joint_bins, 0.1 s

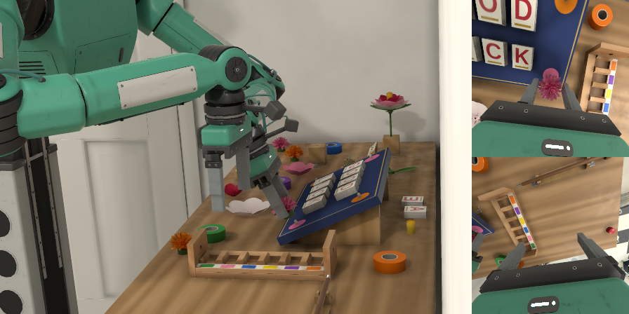R joints 57 56 -66 113 -108 94 -127, 516 -288 197, -1 -1 -100, 0 -100 1, 110. L joints 47 17 -81 103 25 -93 86, 516 -9 76, 41 5 -91, 11 -99 0, 49. Torso joints 757. Base. Camera 972 -1443 578, -35 90 -25, 94 34 -8

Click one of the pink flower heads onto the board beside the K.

128 128 128 128 128 128 128 255 128 128 128 126 128 130 127 112 128 128 128 128
